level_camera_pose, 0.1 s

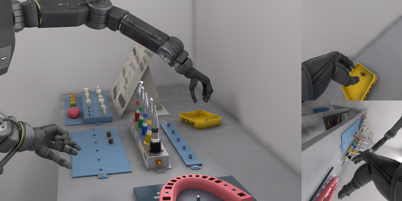R -193 396 1051, 86 50 -1, 1 0 100, 81, tips 12 -10 103, 20 89 104, 5 90 105, -8 34 55, -18 32 50. L 158 419 1638, 0 100 0, -99 0 -17, 24, tips 13 -21 105, 18 -58 106, 3 -57 105, -11 -58 102, -23 -60 92. Base. Camera 514, -1 25 97, 100 3 0
R452599513586550499501500600081t500500500i500500500m500500500r500500500l500500500 L539605660500600500401500483024t500500500i500500500m500500500r500500500l500500500 B500500500

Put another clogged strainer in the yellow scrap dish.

Rm500499500 L530590656500600500401500484024
